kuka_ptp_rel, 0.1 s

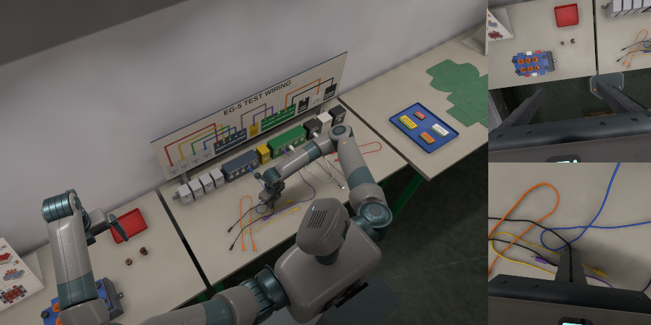R joints 80 33 -106 116 72 -75 76, 493 -126 16, 0 0 -100, 18 -98 0, 3. L joints 0 125 18 91 126 -104 11, 428 552 542, 0 0 -100, 0 -100 0, 128. Torso joints 787. Base. Camera -135 354 1513, 50 -28 -82, -53 -85 -4

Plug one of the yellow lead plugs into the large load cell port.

R: PTP_REL {A1 0.93, A2 0.09, A3 0.59, A4 0.67, A5 1.10, A6 -0.74, A7 0.17}
R: GRIP(0.0)
